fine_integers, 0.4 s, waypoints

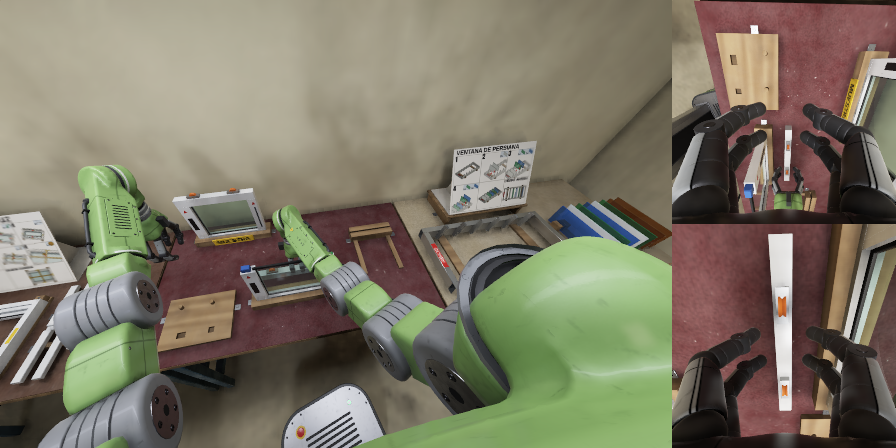R 610 -104 81, 1 0 -100, -97 25 0, 50, tips 18 -33 147, 18 33 147, -18 30 147, -18 -29 147. L 680 249 293, 0 0 -100, 97 -26 0, 40, tips 18 28 147, 18 -28 146, -18 -29 146, -18 28 147. Base. Camera 106 -34 857, 60 -29 -75, -43 -90 0
60958,-10434,8074,-19172,24814,-10,4977,1842,-3326,14680,1842,3251,14703,-1842,2990,14667,-1842,-2949,14684,68041,24855,29253,24939,19104,51,4005,1825,2809,14689,1843,-2796,14638,-1842,-2860,14636,-1842,2807,14667,0,0,0

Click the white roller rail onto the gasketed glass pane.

61800,-7289,7674,-19142,24926,19,5599,1842,-3639,14677,1842,3575,14706,-1842,3556,14651,-1842,-3550,14668,68038,24931,29206,24956,19130,-129,4074,1825,2811,14693,1842,-2812,14639,-1842,-2808,14642,-1842,2832,14672,10,2,1
